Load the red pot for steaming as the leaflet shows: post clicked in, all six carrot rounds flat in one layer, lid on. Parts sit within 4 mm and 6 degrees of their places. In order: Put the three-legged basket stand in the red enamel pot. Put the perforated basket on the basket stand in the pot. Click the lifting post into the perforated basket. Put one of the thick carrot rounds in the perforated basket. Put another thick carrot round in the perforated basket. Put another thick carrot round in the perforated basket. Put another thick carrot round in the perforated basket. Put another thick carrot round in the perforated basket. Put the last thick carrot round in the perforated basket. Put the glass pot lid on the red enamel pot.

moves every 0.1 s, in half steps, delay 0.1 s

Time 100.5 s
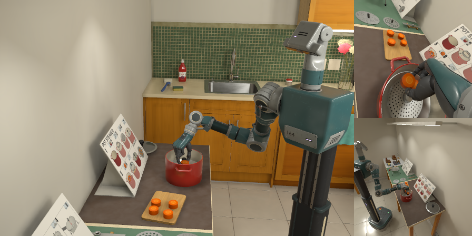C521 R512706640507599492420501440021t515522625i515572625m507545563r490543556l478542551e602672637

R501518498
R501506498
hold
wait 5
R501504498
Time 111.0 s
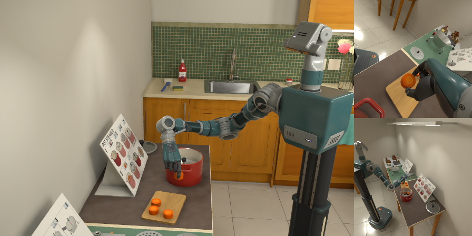C521 R506691603509600503518502402021t515522624i515573625m506545563r490542557l478541551e568657647

R538476593500506498500e549456555
R539484595500506498500e553462546
R537490596502506500500e550460541
R537494596502506500500e549468531
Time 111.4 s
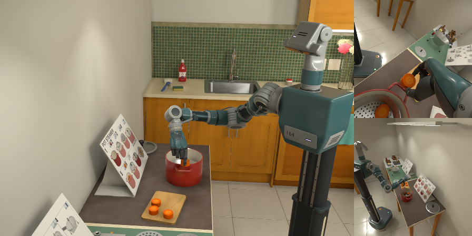C521 R514688624509600503514502401021t515522624i515573625m506545563r490542556l478542551e580648657

R536500592e542480520
R535504586500504500500
R529512571
R522520552501502498500
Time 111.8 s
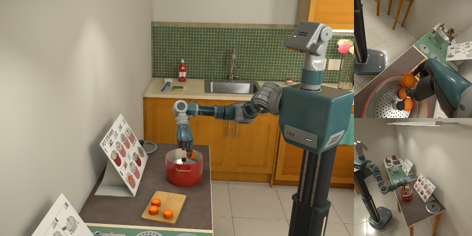C521 R520689640509600502511501401021t515522624i515573625m506545563r490542556l478542551e589646660

R512532532
R505546511502500500500
R502556500
R500558498
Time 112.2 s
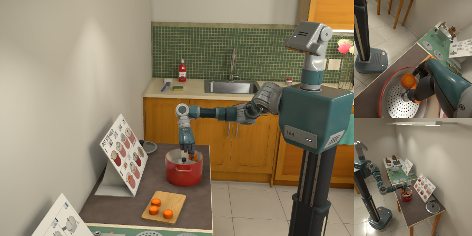C521 R522699645510599502511501401021t515522624i515573625m506545563r490542556l478542551e591648659

R500550498
R501534498
R501518498
hold
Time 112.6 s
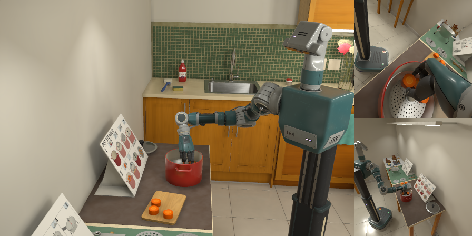C521 R522707645510599503511501401021t515522624i515573625m506545563r490542556l478542551e590650658

hold
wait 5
R501506498
R500512498
R499520496
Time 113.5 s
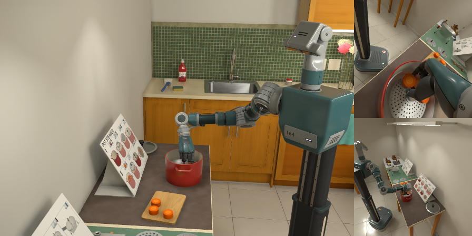C521 R522708645510599503511501401021t515522624i515573625m506545563r490542556l478542551e590650657

R499524496
R499524494
R498522492
R498516492
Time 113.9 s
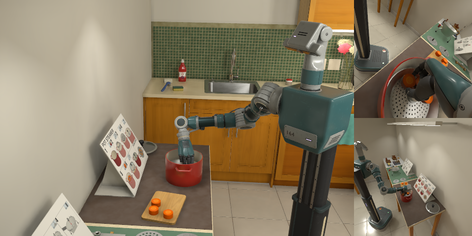C521 R521714644510599503511501401021t515522624i515573625m506545563r490542556l478542551e588652656

R501510496
R501504498
hold
hold
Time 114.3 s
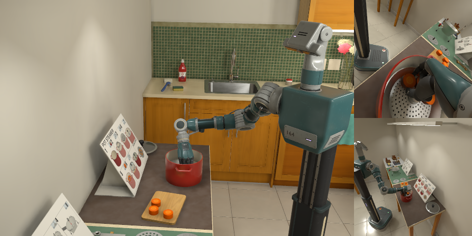C521 R521715643510599503511501401023t515521624i515574625m506545563r490542556l478542551e588653656

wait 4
Rt501506499i501494499
Rt501500500i500499500
Rt500499500i500501500
Rt500498500i500502500
Rt500498500i500502500
Rt500497500i500503500
Rt500497500
Rt500497500m500499505r500498503l500499501
Rm500498507r500498506l501498505
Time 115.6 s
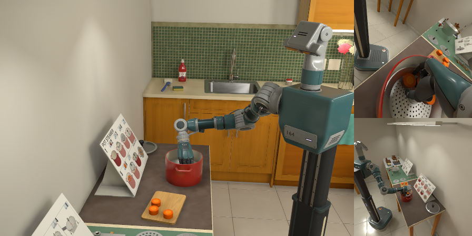C521 R521715644510599503511501401028t514517624i515577625m506545564r490542557l478542551e588653656

Rm500498508r500500505l500498504
R501494498m500500506r500500503l501499506
R501486498m500501504r500500502
R501470498r500500502l501499504
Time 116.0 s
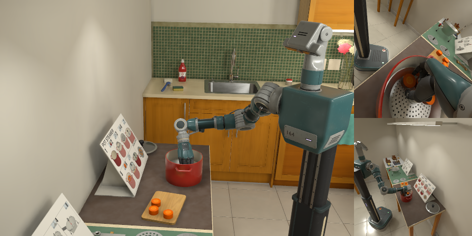C521 R521713644510599503511502401029t514516624i515577625m506543573r490541562l479540558e588652656

R500450498m500500502r500500502l500500502
R500436498m500500501r500500502
R501430498r500500502l500500501
R501434496e498478515
